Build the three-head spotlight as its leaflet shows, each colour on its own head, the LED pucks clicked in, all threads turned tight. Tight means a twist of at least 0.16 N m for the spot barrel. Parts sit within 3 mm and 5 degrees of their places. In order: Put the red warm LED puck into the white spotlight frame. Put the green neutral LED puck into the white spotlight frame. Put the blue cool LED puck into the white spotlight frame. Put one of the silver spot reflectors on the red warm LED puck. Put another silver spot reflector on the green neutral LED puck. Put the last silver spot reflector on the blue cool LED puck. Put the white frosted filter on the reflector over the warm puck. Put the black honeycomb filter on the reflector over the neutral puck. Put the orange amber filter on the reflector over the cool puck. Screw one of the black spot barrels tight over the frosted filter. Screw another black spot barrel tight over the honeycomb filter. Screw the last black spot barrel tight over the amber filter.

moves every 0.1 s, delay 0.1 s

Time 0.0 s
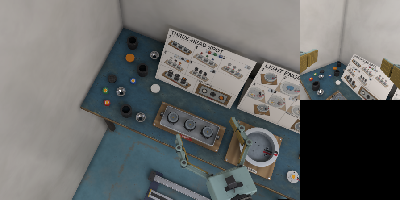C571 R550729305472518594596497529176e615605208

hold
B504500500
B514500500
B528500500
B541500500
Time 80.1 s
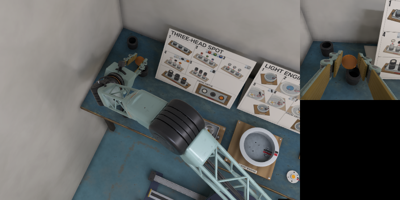C571 R494821411541557571586502449046e523692297

R541493457498506498500
R541496457498506498500
R541497457498506498500
R541498456498506499500
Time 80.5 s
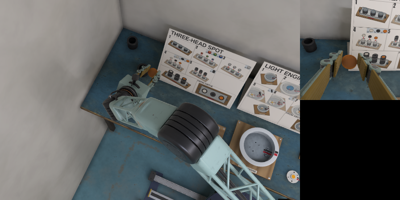C571 R511818393543557570584502446046e528678289

R541498457498506499500
R541498457499506498500
R541499457498506498500
R541498456498506498500
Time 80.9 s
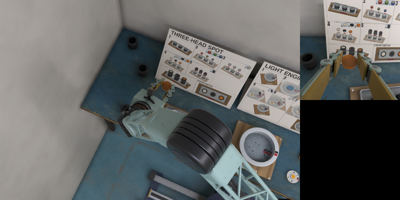C571 R527818375546557568582502443046e533667282

R541498457
R541498457499505499500
R541498457499506499500
R541498456498506498500
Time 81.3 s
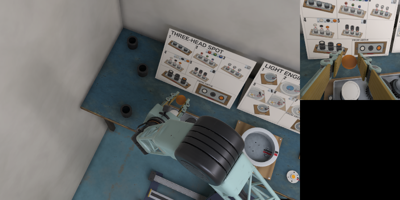C571 R544817357548557566580502440046e537659275

R540499456498505498500
R540500457499505498500
R541501457499505498500
R539502459499505499500
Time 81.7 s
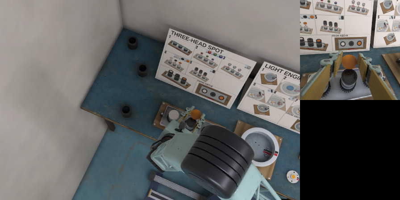C571 R560816338551557564578502437046e539653269

R535504463498505499500
R526506473498505498500
R516508484
R507506493
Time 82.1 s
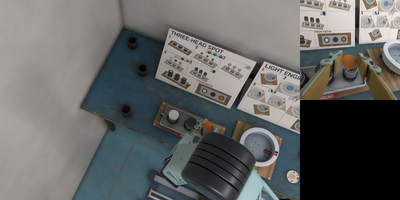C571 R573818325554557562575501434046e539652265

hold
hold
hold
R500505500
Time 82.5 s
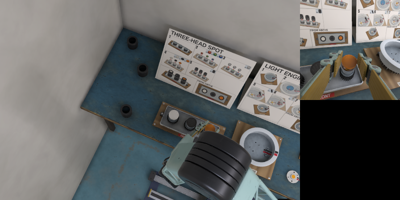C571 R574819324556557560574500432046e538653265

R500509500
R500511501
R500508500500500501514
R500505500
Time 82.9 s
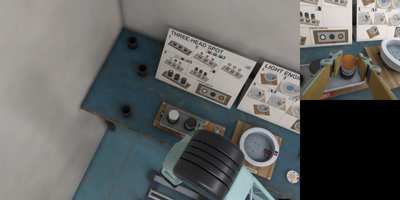C571 R574822324556557560574500432046e535656267

hold
R500501500500500500500
hold
hold
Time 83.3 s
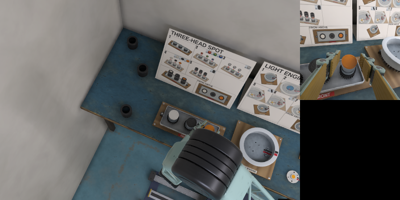C571 R574823324555557561574500432060e535657268

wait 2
R497492501
R492483503499501501519
R479479506497504502500
R465481511495506504500
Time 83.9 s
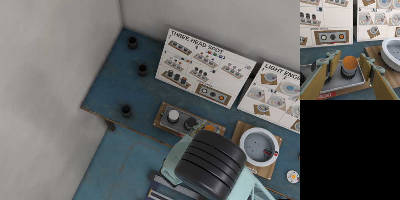C571 R572820324555558560573500432061e537654266

R453488514493508505500
R448494516492508507500
R446501518491507509500
R446504517490506511500
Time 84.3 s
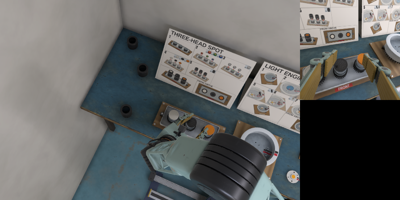C571 R555814329557566548566498425080e543648264

R446506517490505512500
R446506517489504513500
R446506517489503514500
R446505518489502515500
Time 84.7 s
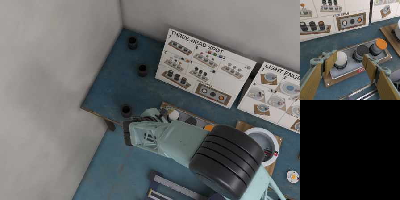C571 R532816336550580533559496419080e543650269

R445506517489501515500
R446507518489500516500
R446507517489499517500
R447507517490498518500
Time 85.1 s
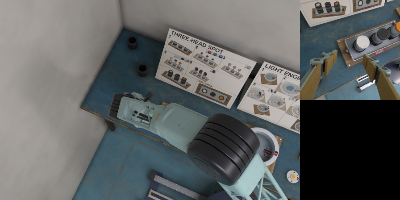C571 R510818343535592517558493419080e543655276

R447510517491497518500
R447514516491497518500
R453520515493497517500
R461524513495497515500
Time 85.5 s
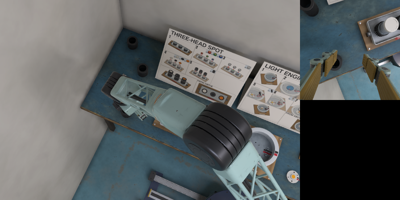C571 R488821350515599505561495421080e542662285

R475523508497498511500
R489519504
R498512500500500504500
R500505500500500503500
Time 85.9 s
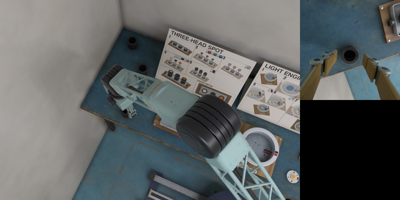C571 R476830354503600500564498423080e539669292

hold
R500500500
R500501499
R500505500
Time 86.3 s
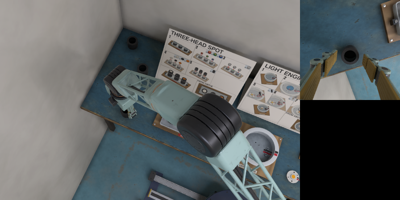C571 R476831354500600500564500423080e540669292

R500510500
R500514500
R500516499
R500514499
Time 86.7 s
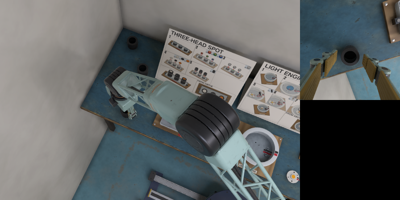C571 R476834354500600500564500423080e539671293

R500510500
hold
R500501500
R500500500500500500460
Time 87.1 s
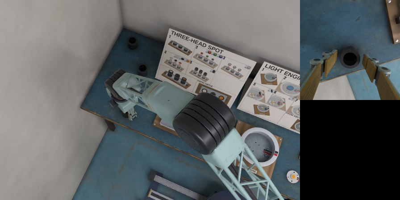C571 R476838354500600500564500423080e538673294

R500501500500500500460
R500501500500500500460
R500501500500500500460
R500500500500500500460
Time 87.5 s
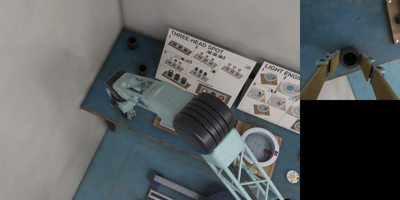C571 R476839354500600500564500423057e538673294

R500500500500500500490
R500500500500500500490
R500500500500500500490
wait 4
R503492499500496500500
R507483499500490500500
R518474497500483500500
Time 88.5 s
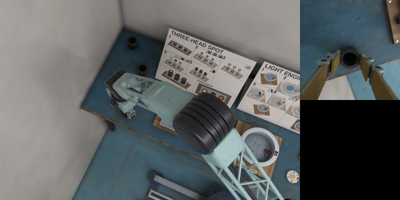C571 R476838354500600500565500424057e538673294

R529471495500478500500
R539470494500476500500
R544471493499475499500
R546476493499475498500
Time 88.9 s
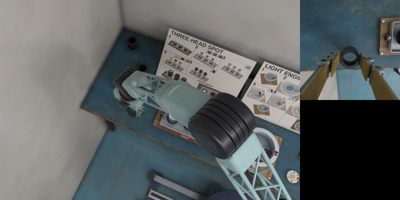C571 R487826352499600501585502447057e548661289

R548477492499476498500
R549478492499476498500
R549480492499476498500
R549482492499474498500
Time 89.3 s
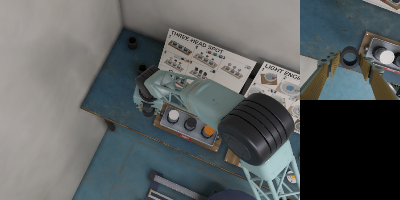C571 R507817349498600501598502480057e562648284

R549484492499473497500
R546489493499473497500
R540497494499475498500
R528504496499481498500
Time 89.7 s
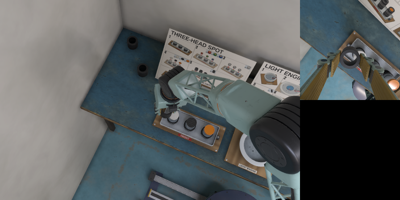C571 R527810345498600501598502519057e575639279

R514508498499487498500
R504507500
R500503501500498498500
hold
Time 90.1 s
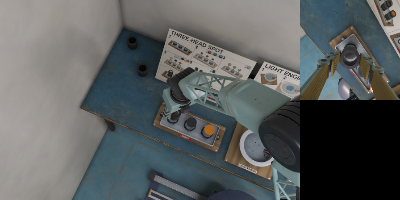C571 R534813344499600500592501538057e578638280

hold
R501506500
R500511500
R500517501
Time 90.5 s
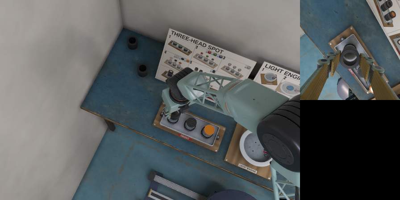C571 R534813344500600500592500539057e577639281

R500519500
R500522500
R500521500
R500517500
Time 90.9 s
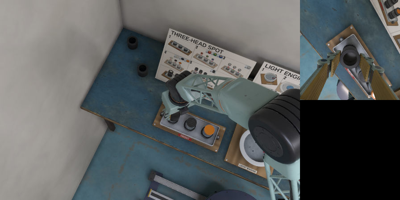C571 R534821344500600500592500539057e574643285

R500512500500503501500
R500505499500517501500
R500502500500532500500
R500502499500540500500
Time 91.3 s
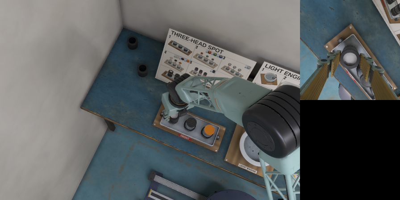C571 R534826344500600500595500530057e573645288

R500502500500542500500
R500502500500542500500
R500502500499541500500
R500502500499541500500
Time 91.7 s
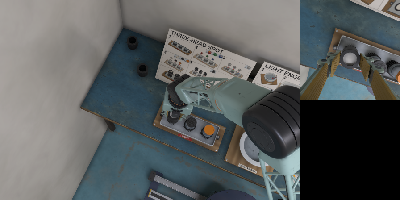C571 R534826344500600500596500471057e573645288

R500502500500542500500
R500502499500542500500
R500502499500541500500
R500502500500541500500
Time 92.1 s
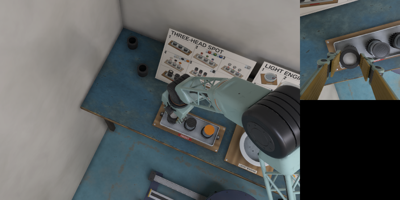C571 R534826344500600500563500422057e573645288

R500502500500542500500
R500502500500542500500
R500502500500542501500
R500502500500541501500
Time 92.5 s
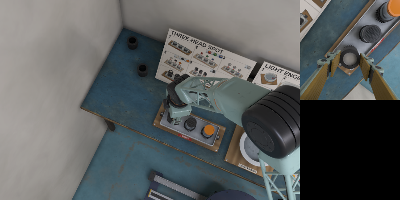C571 R534826344500600500507500400057e572645288

R500502500500541500500
R500502500499542500500
R500502500499542500500
R500502500500542500500
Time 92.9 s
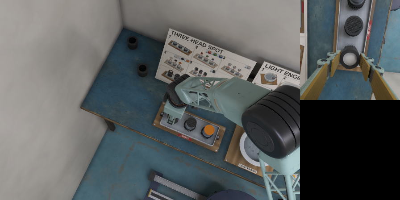C571 R534826344500600500450500414057e573645288

R500502500500541500500
R500502500500541500500
R500502500500542500500
R500502500500542500500
